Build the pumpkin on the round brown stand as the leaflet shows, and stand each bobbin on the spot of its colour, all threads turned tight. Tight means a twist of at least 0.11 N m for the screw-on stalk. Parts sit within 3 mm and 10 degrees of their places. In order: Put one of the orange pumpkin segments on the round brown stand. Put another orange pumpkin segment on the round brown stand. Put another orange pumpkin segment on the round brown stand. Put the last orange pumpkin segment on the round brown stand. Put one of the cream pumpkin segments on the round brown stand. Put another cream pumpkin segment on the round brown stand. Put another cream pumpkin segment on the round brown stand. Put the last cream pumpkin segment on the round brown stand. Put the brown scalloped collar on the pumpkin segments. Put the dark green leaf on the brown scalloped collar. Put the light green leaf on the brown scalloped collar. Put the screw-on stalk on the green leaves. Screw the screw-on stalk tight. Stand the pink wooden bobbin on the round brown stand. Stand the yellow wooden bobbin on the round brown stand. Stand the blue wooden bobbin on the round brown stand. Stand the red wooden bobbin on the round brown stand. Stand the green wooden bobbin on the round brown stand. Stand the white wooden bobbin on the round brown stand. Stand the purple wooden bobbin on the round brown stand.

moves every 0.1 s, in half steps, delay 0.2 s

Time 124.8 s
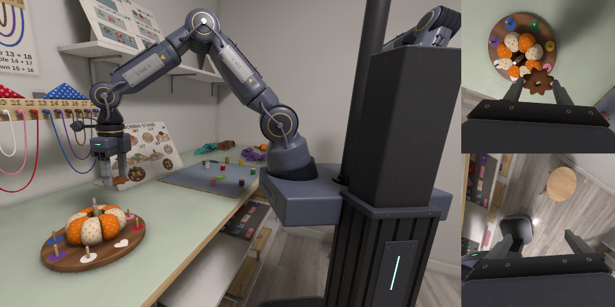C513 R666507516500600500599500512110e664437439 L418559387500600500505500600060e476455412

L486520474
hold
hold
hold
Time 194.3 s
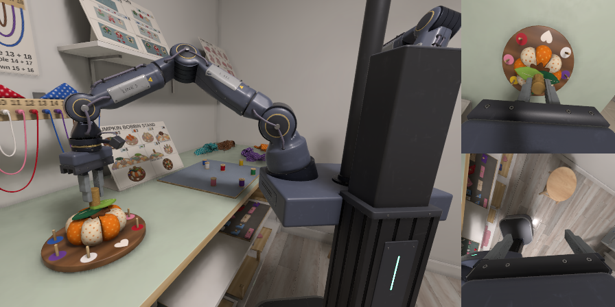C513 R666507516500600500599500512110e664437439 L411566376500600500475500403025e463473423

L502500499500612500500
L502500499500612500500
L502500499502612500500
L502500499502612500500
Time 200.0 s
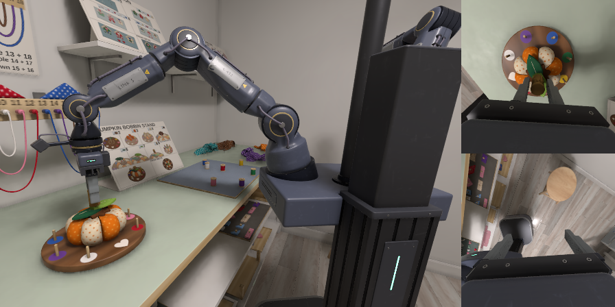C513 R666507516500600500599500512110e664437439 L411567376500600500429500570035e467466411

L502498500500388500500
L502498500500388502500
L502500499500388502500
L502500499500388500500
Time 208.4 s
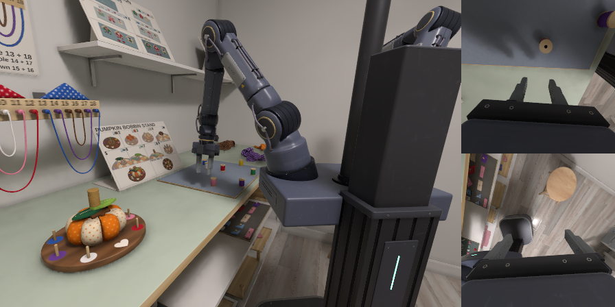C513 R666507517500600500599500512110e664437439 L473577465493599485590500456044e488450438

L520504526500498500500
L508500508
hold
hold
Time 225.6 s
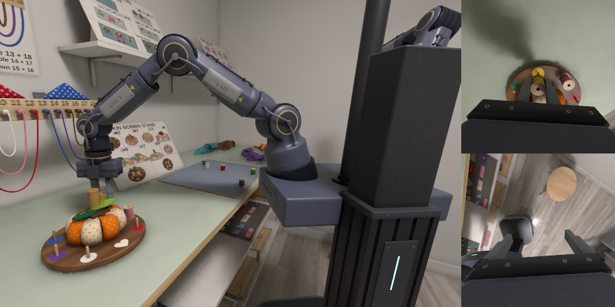C513 R666507516500600500599500512110e664437439 L402579398500600500600500509027e465473394

hold
hold
L504498501
hold
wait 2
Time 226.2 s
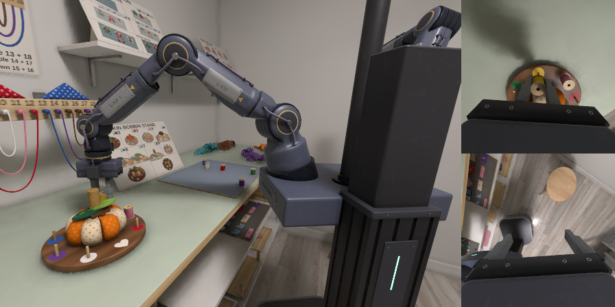C513 R666507516500600500599500512110e664437439 L403579399500600500600500509027e465473394

L502510500
L502522500
L502528500
L500524498
L502524500
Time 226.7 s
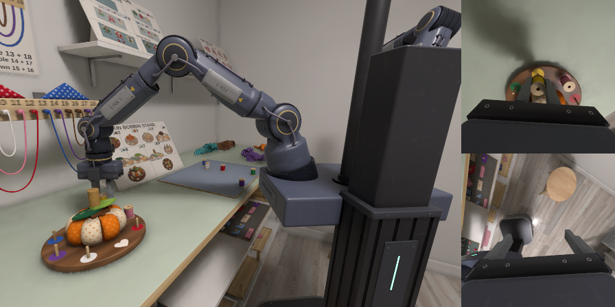C513 R666507516500600500599500512110e664437439 L403582399500600500600500509027e464474394

L502524500
L502524500
L502522500
hold
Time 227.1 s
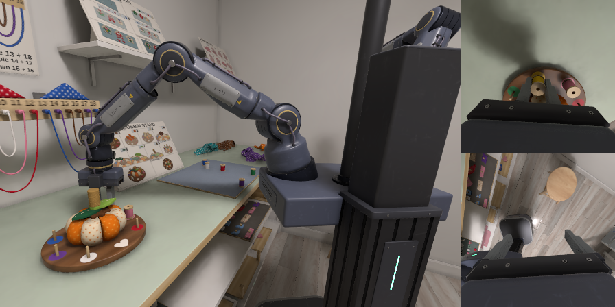C513 R666507516500600500599500512110e664437439 L403587399500600500600500509026e462478394

L502504500
hold
hold
L502500500500500498514
hold
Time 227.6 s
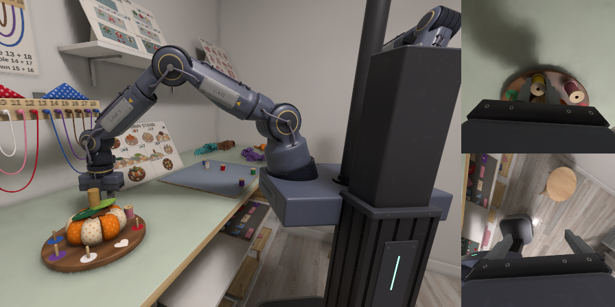C513 R666507516500600500599500512110e664437439 L402590399499600500600501509026e461480394

hold
hold
hold
hold
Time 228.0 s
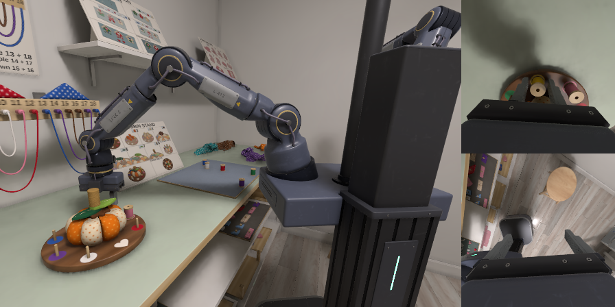C513 R666507516500600500599500512110e664437439 L403590399500600500600500509040e461480394

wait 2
L502464499500500502504
L502430500
L504400509
L513396524502500499500
L523414555
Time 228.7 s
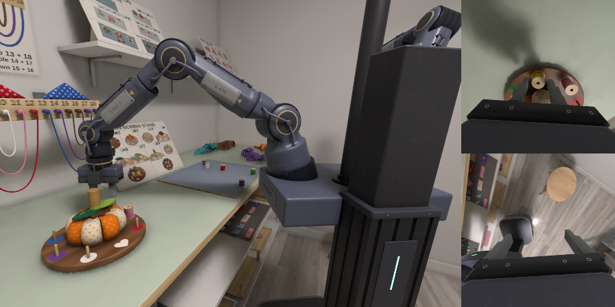C513 R666507516500600500599500512110e664437439 L403581399500600500600500509040e463475394

L533440582504500499500
L538470604
L541490609504500501500
L543504611504500501500e507488531
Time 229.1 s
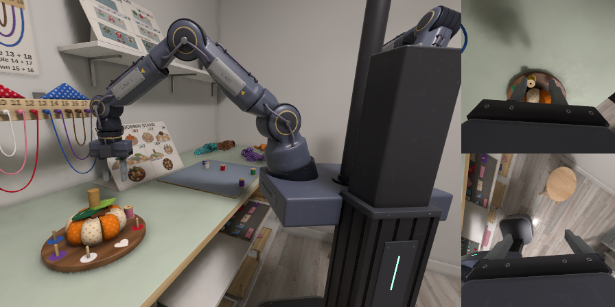C513 R666507516500600500599500512110e664437439 L407565412500600502600500509044e470463399

L543508609504500499500
L543510611504500499500
L542510613504500501500
L541510609504500501500
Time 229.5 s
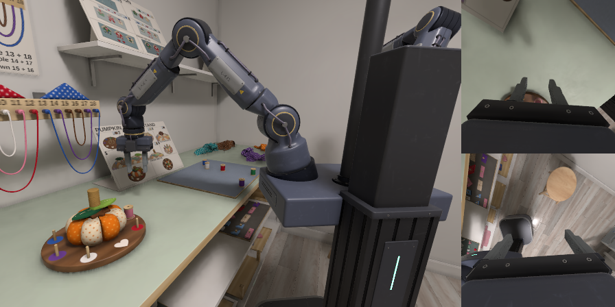C513 R666507516500600500599500512110e664437439 L416567435500600504600500509044e472460406

L543510611504500501500
L541510609504500499500
L543510611504500499500
L543510611504500501500
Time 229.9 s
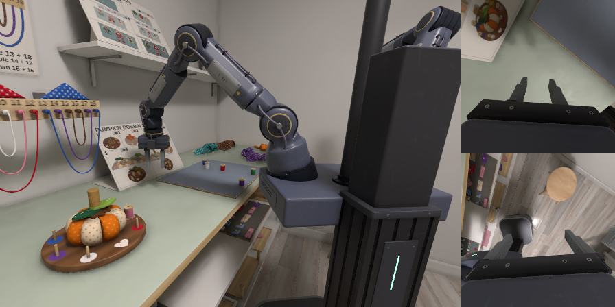C513 R666507517500600500599500512110e664437439 L424569458499600506600500509044e472460415

L543508611504500501500
L543510611506500501500
L543510611
L543510611504500501500e495530561
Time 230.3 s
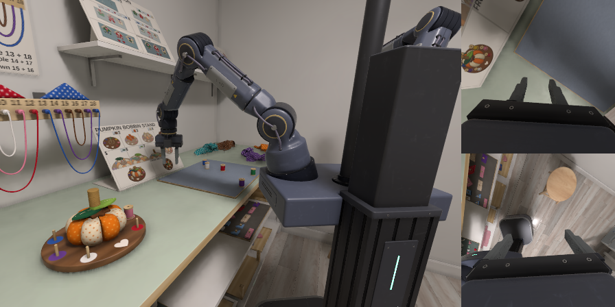C513 R666507517500600500599500512110e664437439 L433571481499600509600500510044e471463426

L541510609504500499500
L543510611506500499500
L543510611
L543510609504500501500
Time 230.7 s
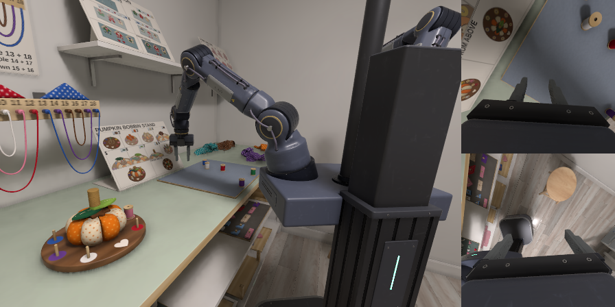C513 R666507516500600500599500512110e664437439 L441574504499599512600500510044e470469439

L543510611504500501500
L543510611504500501500
L541508609504500501500
L543508611506500501500
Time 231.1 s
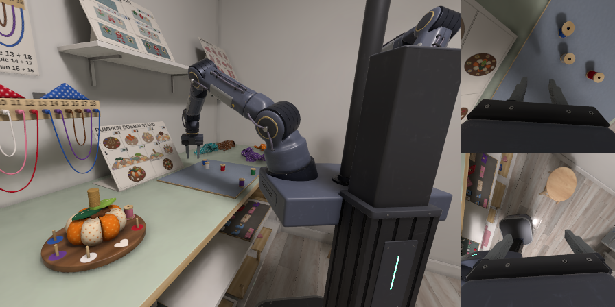C513 R666507517500600500599500512110e664437439 L450576528499599514600500510044e473477454

L538508604506500501500
L534508589
L524506563
L513502532
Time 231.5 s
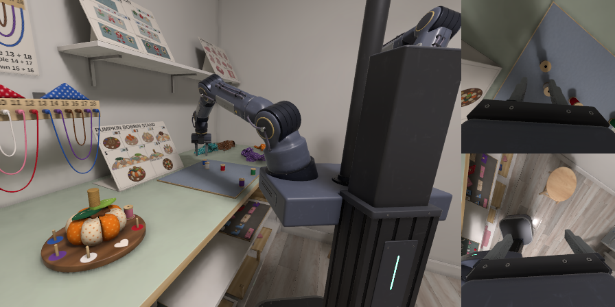C513 R666507517500600500599500512110e664437439 L458578550499599516600500509044e479488470

L505500512502500500500
hold
hold
hold
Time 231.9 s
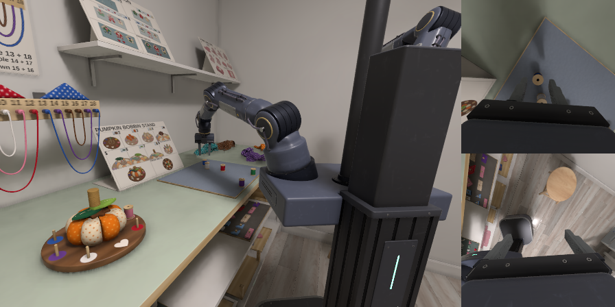C513 R666507516500600500599500512110e664437439 L460579556498599517600500510044e484495476

hold
L501498496
hold
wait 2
L500516498
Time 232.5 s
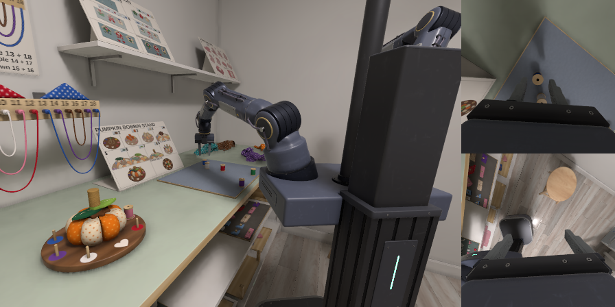C513 R666507516500600500599500512110e664437439 L460579556498599517600500510044e483494476

L501534496
L501548496
L499548496
L500542498
L500532498
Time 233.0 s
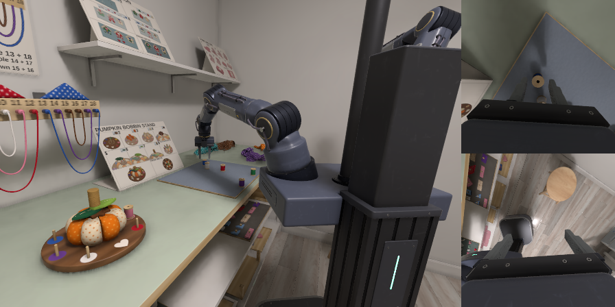C513 R666507517500600500599500512110e664437439 L460585556498599517600500510044e483498477

L502516499
L500504498
hold
hold
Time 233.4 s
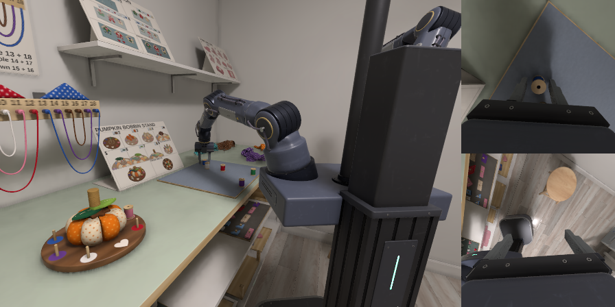C513 R666507517500600500599500512110e664437439 L460592556498599517600500510044e483502478

L502498499500500500460
L502498499502500500460
L500498498502500500460
L499498498500500500460
L500498498500500500471
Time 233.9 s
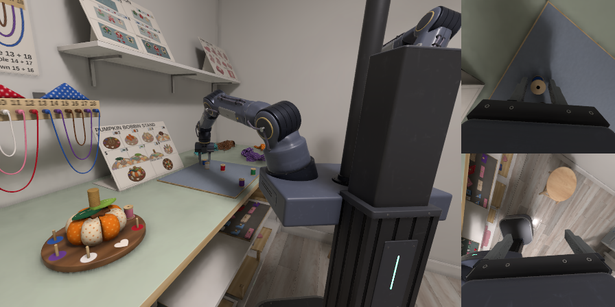C513 R666507517500600500599500512110e664437439 L460593556498598518600500510036e483502478

hold
L501494496
L498472491
L495446480
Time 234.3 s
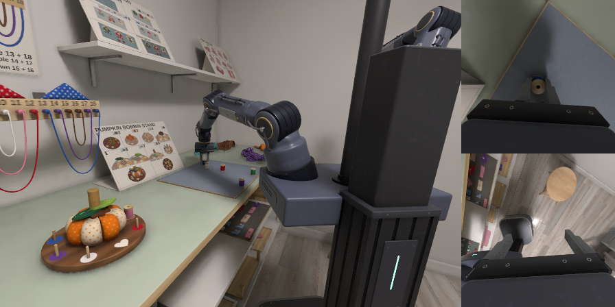C513 R666507517500600500599500512110e664437439 L460593556498598518600500510025e483502477

L486438455e475438459
L479446427
L472468406498502500500
L471490400
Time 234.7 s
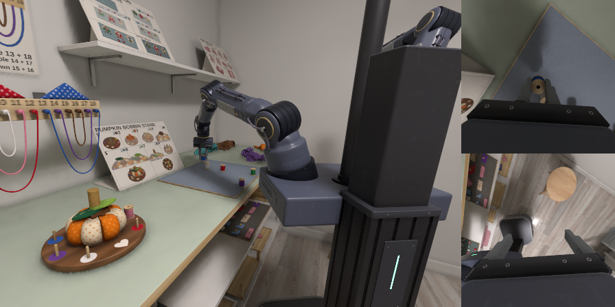C513 R666507517500600500599500512110e664437439 L458583550498598518600500510025e480493473

L470518404
L475536418500502498500
L484546440
L492546467
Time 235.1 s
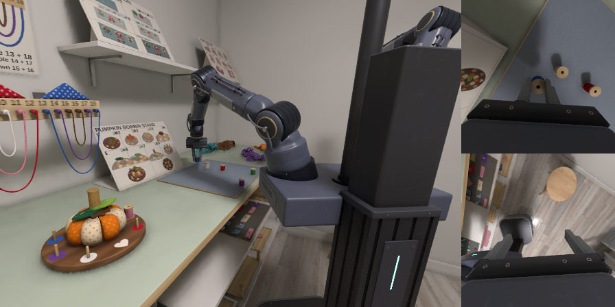C513 R666507516500600500599500512110e664437439 L452583531498598517600500509025e474482460

L497536487
L498526493
hold
L500502498
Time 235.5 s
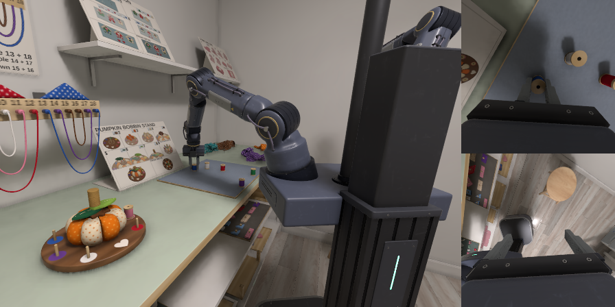C513 R666507517500600500599500512110e664437439 L450592525499598518600499508025e470484456

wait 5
L502500500
hold
hold
hold
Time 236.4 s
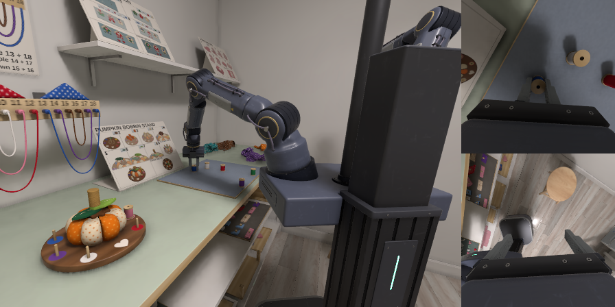C513 R666507516500600500599500512110e664437439 L450593525499598518600500508025e470485457

L502500499500500500519
hold
hold
hold
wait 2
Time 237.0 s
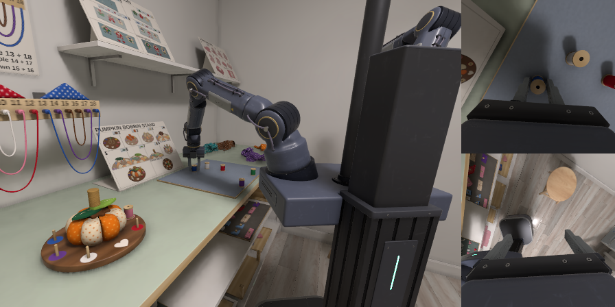C513 R666507517500600500599500512110e664437439 L450593525499598517600500508043e470485457

hold
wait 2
L500498498490500500500
L500498498482500500500
L502500499476500498500
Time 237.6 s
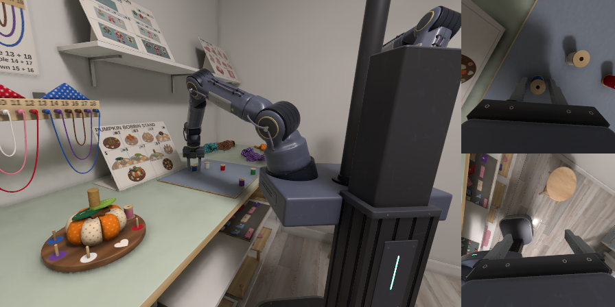C513 R666507516500600500599500512110e664437439 L450593525499599517600500508044e470485457

L500498498478500499500
L500498498486500499500
L500498498494500501500
hold
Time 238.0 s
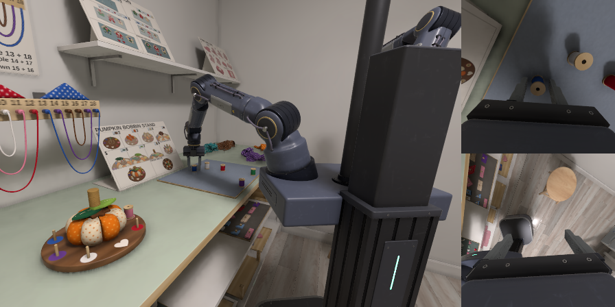C513 R666507517500600500599500512110e664437439 L450593525500600502600500508044e473489463

hold
L500498498500500500460
L500498498500500500460
L500498498502500500460
L502498499502500500461
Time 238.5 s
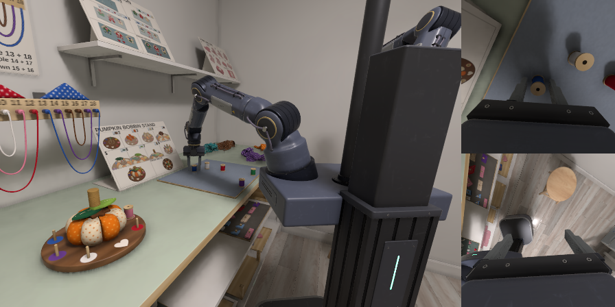C513 R666507516500600500599500512110e664437439 L450593525500600500600500508044e473490464

hold
hold
L499494498
L495472486500496500500
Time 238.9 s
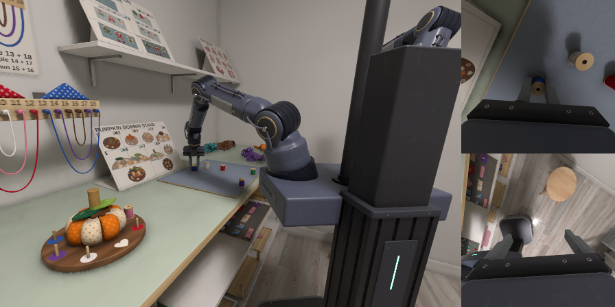C513 R666507516500600500599500512110e664437439 L450593525500600500600500508025e473490464

L487450468500492500500
L476446437500482500500
L467456409500474500500
L460464393500470500500e483448428
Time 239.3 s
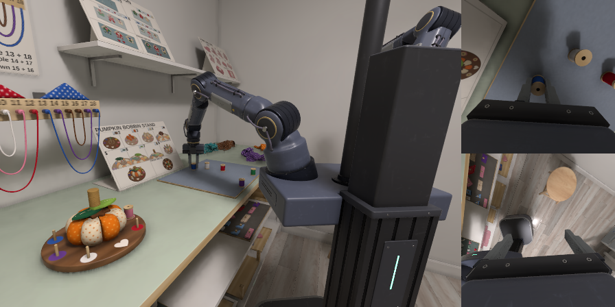C513 R666507517500600500599500512110e664437439 L449588522500600501599500511025e473485461

L457470389498470500500
L457474389499468498500
L461474391500468498500
L461474391500470500500
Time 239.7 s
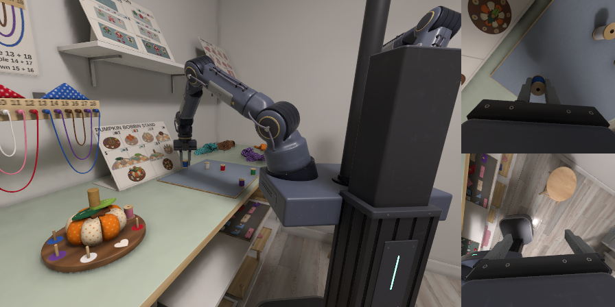C513 R666507516500600500599500512110e664437439 L441580502499600500595501530025e471474447

L459474389500470500500
L458474393500470500500
L457474389500468500500
L459476391498470500500
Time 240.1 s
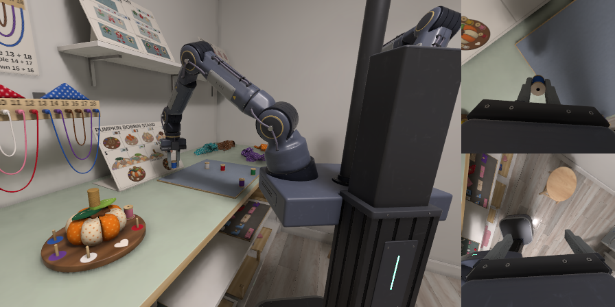C513 R666507516500600500599500512110e664437439 L433576480500600501587500550025e471466434

L457474389498468500500
L459474391500468500500
L460474393500470500500
L459474389500470500500
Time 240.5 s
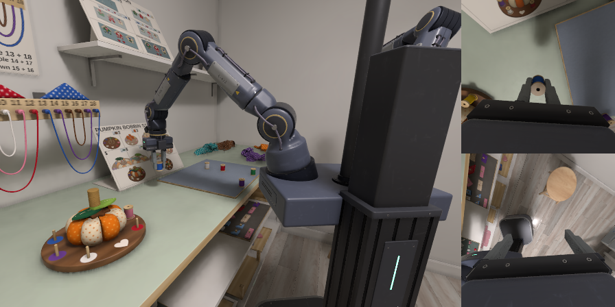C513 R666507516500600500599500512110e664437439 L424571458500600500573500568025e472461423

L459474391500470500500
L458474387500468500500e500500459
L457474391500468500500e495504460
L459474391500468502500
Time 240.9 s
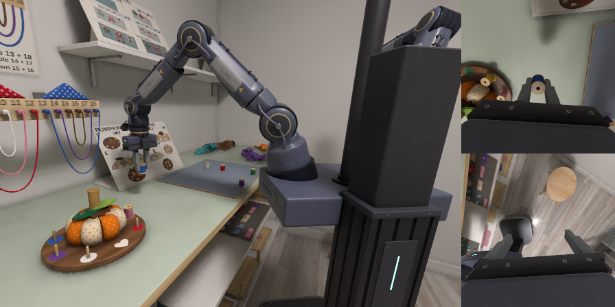C513 R666507517500600500599500512110e664437439 L415566436500600500557500582025e473458415

L459476391500470502500
L459476389500470500500
L459474389500468500500
L461474391500468500500
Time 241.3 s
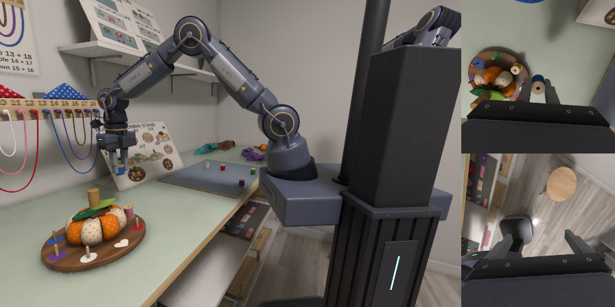C513 R666507516500600500599500512110e664437439 L406561414499600500537500593025e472459408

L461476391500470500500
L457482389500470500500
L459494391500470502500
L463522398500468502500
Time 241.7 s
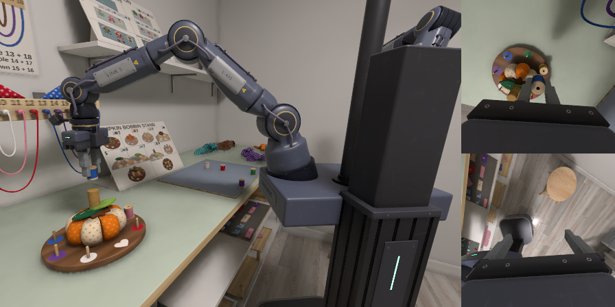C513 R666507516500600500599500512110e664437439 L398556391500600500515500599025e468465401

L469550410498470501500
L477582441500482500500
L490596473
L498592493
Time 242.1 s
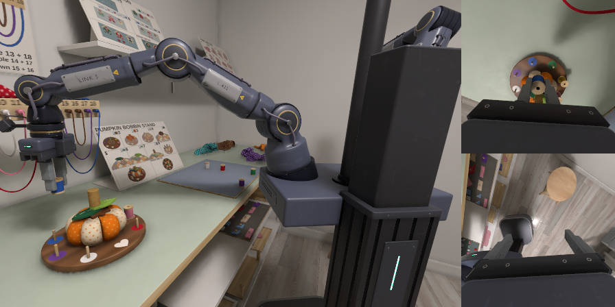C513 R666507516500600500599500512110e664437439 L390560371500600500494500600025e462480393

L500566500
L502538500
hold
hold
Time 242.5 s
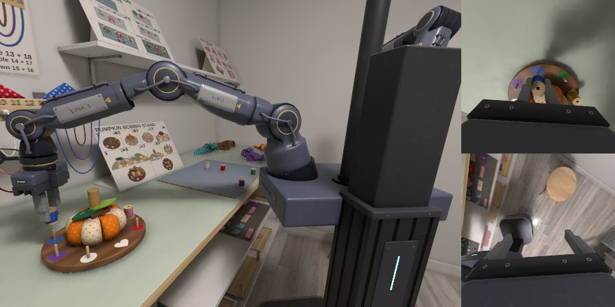C513 R666507516500600500599500512110e664437439 L388577367500600500491500600025e458491390

hold
hold
L502498500
hold
L501496502
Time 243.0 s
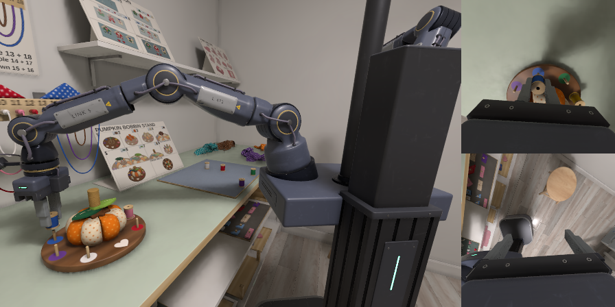C513 R666507516500600500599500512110e664437439 L388579367500600500491500600025e458492390

hold
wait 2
L500510498
L499522498500498500500
L500528498
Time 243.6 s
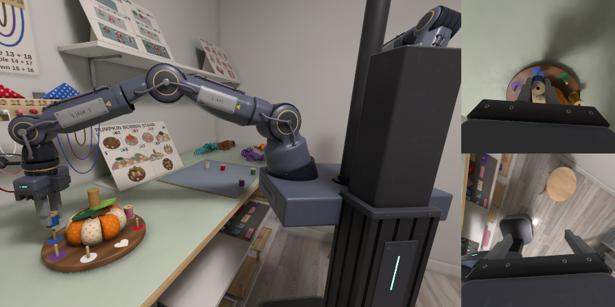C513 R666507516500600500599500512110e664437439 L388579368500600500491500600025e458492390

L500526498
L500532500
L500532500
L500522500
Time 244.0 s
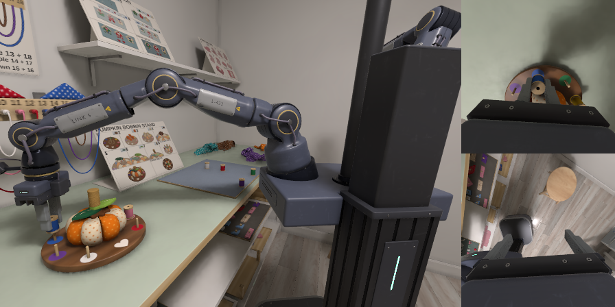C513 R666507516500600500599500512110e664437439 L388583367500600500491500600025e457496390

L500520500
L500512500500500502500
hold
hold
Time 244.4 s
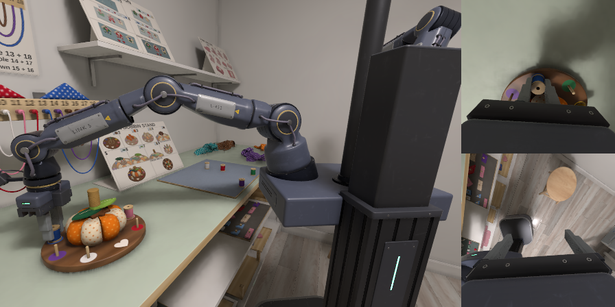C513 R666507516500600500599500512110e664437439 L388589367500600500490500600025e456499390

L500500498500506500500
L500496498500512500500
L500498498
L500500500
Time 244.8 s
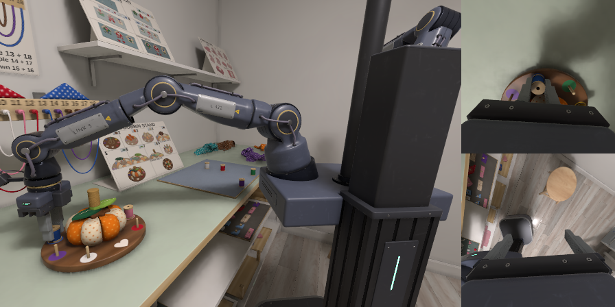C513 R666507516500600500599500512110e664437439 L388589367500600500492500600025e456499390

L500502500
hold
L500504500500494502500
L500504498500490502500
hold
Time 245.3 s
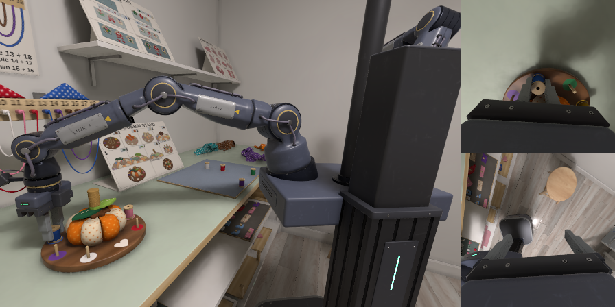C513 R666507516500600500599500512110e664437439 L388589367500600500496500600025e456499390

L500506500500496500500
hold
hold
L500500500500494502500
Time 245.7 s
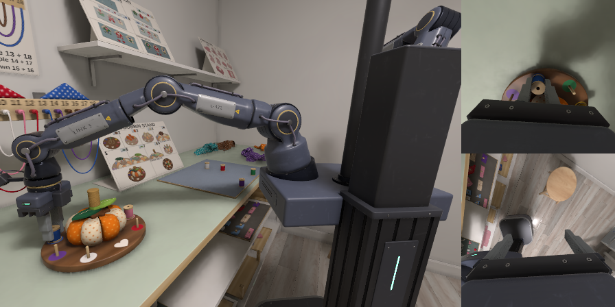C513 R666507516500600500599500512110e664437439 L388589367500600500491500600025e456499390

L500496500500490502500
L500498500500490500500
L500500500
L500502500
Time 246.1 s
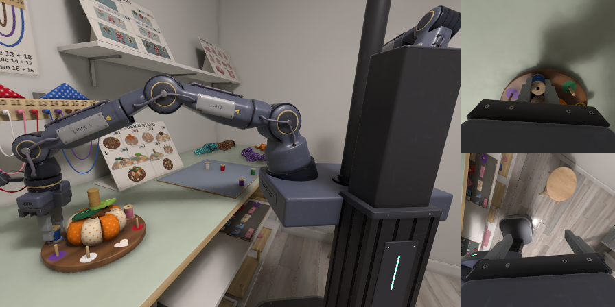C513 R666507516500600500599500512110e664437439 L388589367500600499487500599025e456499390

L500504500501502502500
L500504500500506502500
L500504500500510500500
L500506500500510500500
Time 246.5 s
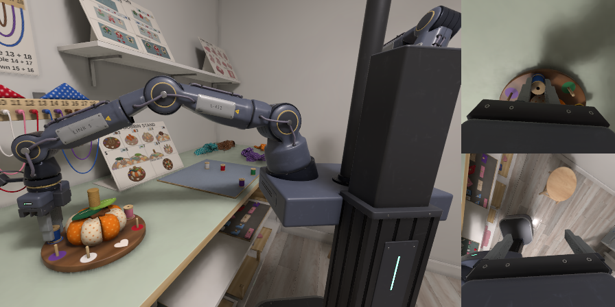C513 R666507516500600500599500512110e664437439 L388589367500600500486500599025e456499390

hold
hold
L500482500
L500460500
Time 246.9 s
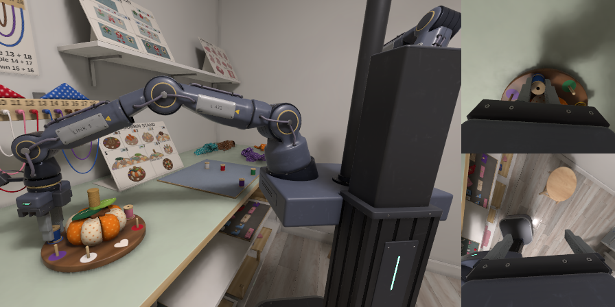C513 R666507516500600500599500512110e664437439 L388589367500600500491500600025e456499390

L500444498
L502448499
L502466499
hold
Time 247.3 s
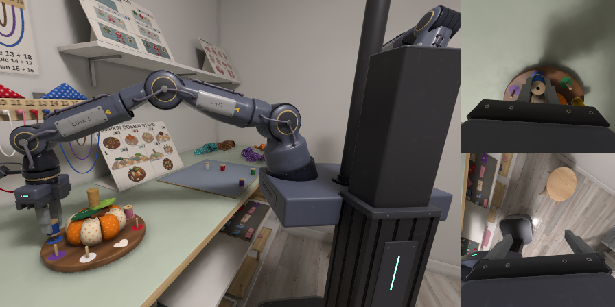C513 R666507516500600500599500512110e664437439 L387583367500600500491500600025e457495390

hold
L502498499
hold
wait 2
L502498499
